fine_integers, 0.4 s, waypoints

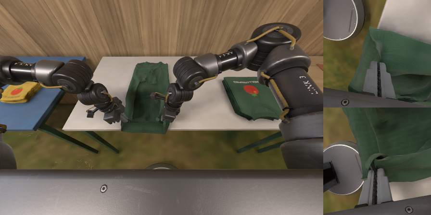R 395 -9 87, 3 27 -96, 99 -10 0, 4. L 390 188 84, 3 -27 -96, 99 10 0, 3. Base. Head 0 55. Camera 122 0 576, 57 0 -82, 0 -100 0
39541,-859,8746,-21838,-19673,-3049,372,39021,18770,8438,19533,21684,-2718,252,0,0,0,-7,9614

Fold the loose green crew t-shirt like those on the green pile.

39419,-724,8289,-21852,-19701,-3024,518,38897,18410,7983,19558,21696,-2691,201,5,0,0,-7,9612
